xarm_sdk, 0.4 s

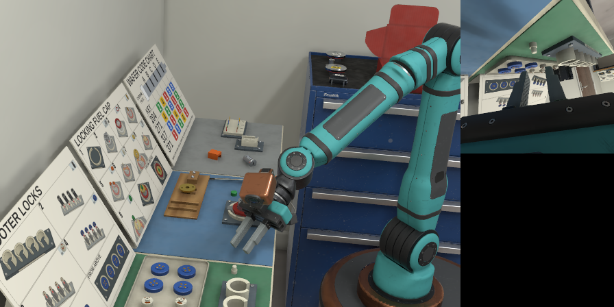R 646 319 867, 63 51 -59, -63 78 0, 27. Camera 905 1482 1627, -17 -90 -41, -99 16 5
arm.set_servo_cartesian([645.6, 319.2, 866.8, 179.5, 54.0, -141.7])
arm.set_gripper_position(208)

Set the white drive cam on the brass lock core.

arm.set_servo_cartesian([650.3, 323.9, 856.8, 179.6, 54.1, -141.5])
